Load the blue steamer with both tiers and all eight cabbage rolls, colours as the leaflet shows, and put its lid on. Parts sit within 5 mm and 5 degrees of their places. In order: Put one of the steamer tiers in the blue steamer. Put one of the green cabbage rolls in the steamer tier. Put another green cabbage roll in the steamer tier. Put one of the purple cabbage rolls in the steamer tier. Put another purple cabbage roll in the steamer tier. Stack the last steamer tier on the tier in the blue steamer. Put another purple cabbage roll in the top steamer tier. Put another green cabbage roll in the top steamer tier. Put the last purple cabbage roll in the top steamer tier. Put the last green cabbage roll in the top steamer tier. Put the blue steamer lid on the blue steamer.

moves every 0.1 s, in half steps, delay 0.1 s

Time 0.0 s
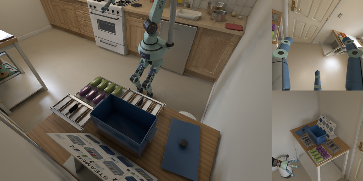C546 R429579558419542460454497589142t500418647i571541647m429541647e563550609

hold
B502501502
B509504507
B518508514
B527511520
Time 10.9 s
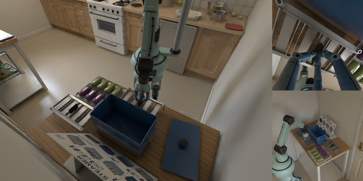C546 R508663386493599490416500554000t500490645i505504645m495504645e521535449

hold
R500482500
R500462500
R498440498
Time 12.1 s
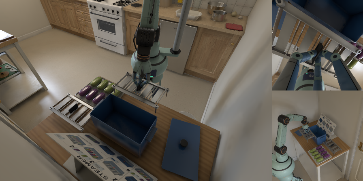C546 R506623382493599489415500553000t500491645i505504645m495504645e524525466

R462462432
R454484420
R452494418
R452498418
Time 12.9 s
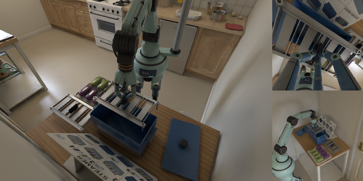C546 R488615351494599490416500554000t500491645i505504645m495504645e514542442

R483510470
R490506486
hold
hold
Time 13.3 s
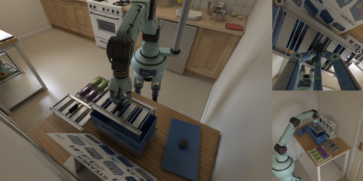C546 R484617345494599490415500553000t500491645i505504645m495504645e512549435

hold
R504516501
R504536501502498502500
R504550501
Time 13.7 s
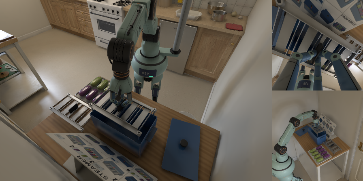C546 R485620345493599490415500553000t500491645i504504645m495504645e512549435

R502556500
R500560502
R500558502
R502558502
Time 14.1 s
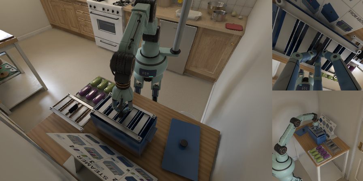C546 R485633345493599490415499553000t500491645i504504645m495504645e512551433

R502558500
R500560500
R500560502
R500556502
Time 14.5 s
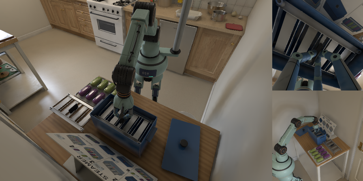C546 R485646345493599491415499553000t500491645i504504645m495504645e511555431

R502556502
R502546500
R500536500
R500524500
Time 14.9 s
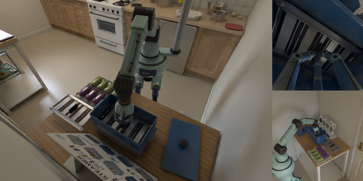C546 R485658345492599491415499553000t500491645i504504645m495504645e510559428

R500518502
hold
hold
R500498500
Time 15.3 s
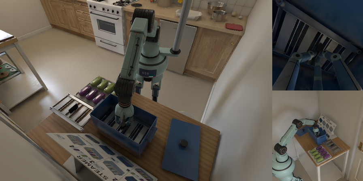C546 R485661345492599490415499553000t500491645i504504645m495504645e510561427

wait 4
R500500500
hold
hold
Rt500516491i481488485m520488485
Rt500500501i499500500m501500500
R500502500t500498500i502501500m498501500
Rt500496500i503502500m497502500
Rt500494499i506503500m494503500
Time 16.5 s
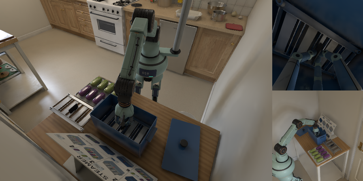C546 R485661345492599490415499553003t500489647i506505646m493505646e510561427

Rt500493499i507502500m494502500
Rt500497500i507502501m494502500
Rt500500501
Rt500501501m498501501
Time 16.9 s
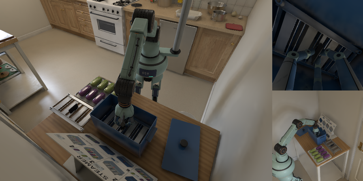C546 R485662345492599490415499553016t500482645i512508646m488508646e510561426

hold
hold
R500480500
R500456500t500494500i505503500m495503500
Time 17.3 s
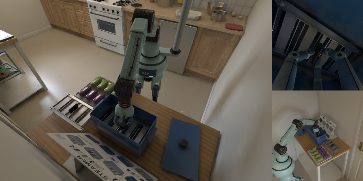C546 R485661345492599490415499553018t500483646i515508646m485509647e510561426

R500430500t500482500i516509500m484509500
R500416502t500476500i521512500m479512500
R496402509498500500500
R494400523494498501500
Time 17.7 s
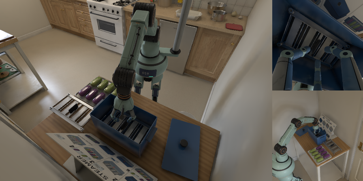C546 R485645346492599490415499553053t500464647i529517647m471517647e511555430

R486424556485498503500t500497500
R478452587479500506500
R475476605476498508500
R474490609476498510500
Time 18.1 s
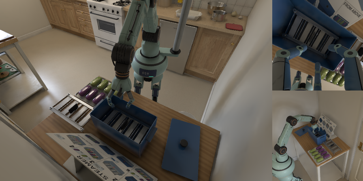C546 R481631359489597477415503552067t500458647i536521646m464521647e513538446

R474504611482498509500
R474516607491498506500
R473528603505500505500
R474538597518502503500
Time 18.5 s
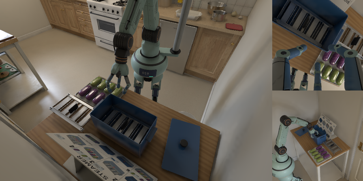C546 R476633383484592465413504550067t500458647i536521646m464521647e516525467

R476552589528502503500
R479564584534502502500
R480574576536502503500
R479576571534502502500
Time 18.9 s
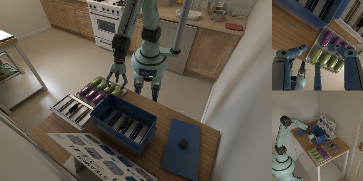C546 R471645402482597484414492551067t500458647i536521646m464521647e514525469

R482572566532502502500
R486562556528502501500
R490548541520502500500
R493534527512502500500
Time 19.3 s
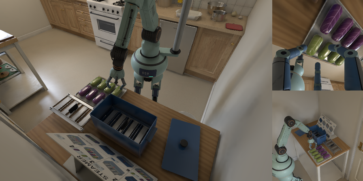C546 R467659416481598506415481549067t500458647i536521646m464521647e509530460

R497518516
R499504504502500500500
hold
hold
